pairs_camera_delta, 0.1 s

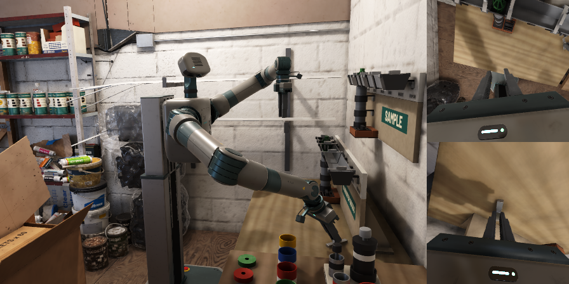R 466 367 1295, 53 76 36, -39 -16 91, 10. L 357 -139 1750, 3 98 18, 17 17 -97, 36. Base. Camera 640, -3 -98 -18

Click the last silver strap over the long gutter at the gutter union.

R: position x=-16 y=-20 z=-7 rotation rx=+0.0 ry=+0.0 rz=+0.1 grip=-10 | L: position x=+0 y=+0 z=+0 rotation rx=-0.1 ry=+0.0 rz=+0.0 | base forward=+0 left=+0 turn_left=+0.0
